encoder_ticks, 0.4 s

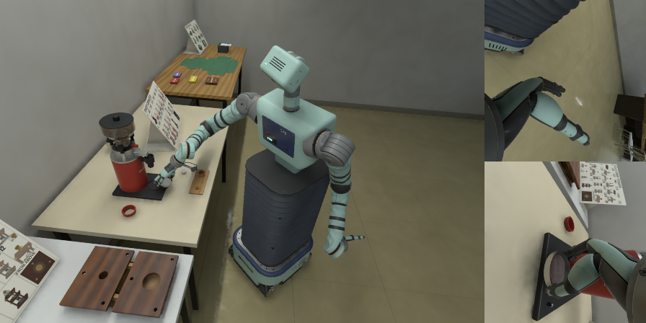R joints 27 47 -24 114 43 -102 58, 512 -318 780, 3 -42 -91, 100 9 0, 64, tips 12 3 105, 18 81 107, 4 79 105. L joints -26 -1 22 83 29 -132 -24, -130 396 583, -89 44 7, 31 49 82, 81, tips 13 10 103, 18 -89 104, 3 -90 105. Torso joints 188. Base. Camera 838 597 1633, -52 -59 -62, -77 63 5
2359,2582,1779,3351,2537,892,2704,64,12,3,105,18,81,107,4,79,105,1750,2034,2301,2997,2377,545,1771,81,13,10,103,18,-89,104,3,-90,105,188,0,0,2048

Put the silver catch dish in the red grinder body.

2361,2577,1774,3341,2527,901,2701,50,12,18,105,17,75,108,3,70,104,1750,2034,2302,2998,2377,544,1771,81,13,10,103,18,-89,104,3,-90,105,188,0,0,2048
